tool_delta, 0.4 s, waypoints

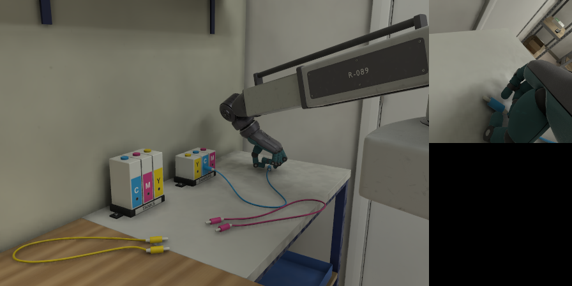R 174 373 1144, 1 100 7, 99 0 -17, 9, tips 18 28 104, 18 67 106, 6 36 87, -8 31 78, -18 32 70. Base. Camera 378, 0 24 97, 100 0 0

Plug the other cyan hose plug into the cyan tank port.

R498500511500500500501t500500500i500500500m500500500r500500500l501499500 B500500500
